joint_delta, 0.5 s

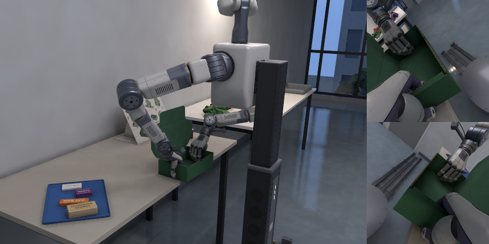R joints -12 35 -28 107 62 -59 -70, 281 -132 799, 1 7 -100, 4 100 7, 5, tips 15 37 123, 20 57 125, 4 58 124, -12 57 121, -28 58 109. L joints 70 37 -140 106 7 -8 41, 289 115 796, 0 2 -100, 2 100 2, 7, tips 16 -33 124, 21 -53 124, 4 -58 124, -13 -55 122, -28 -68 109. Torso joints 850. Base. Camera -540 1512 1509, 48 -84 -26, -86 -50 3

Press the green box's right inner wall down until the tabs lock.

R473495564406773504251495t502506498i500495498m500501500r500501500l500501500 L493497501491499496500493t503492498i500501500m500499500r500502499l500500500 B500500500
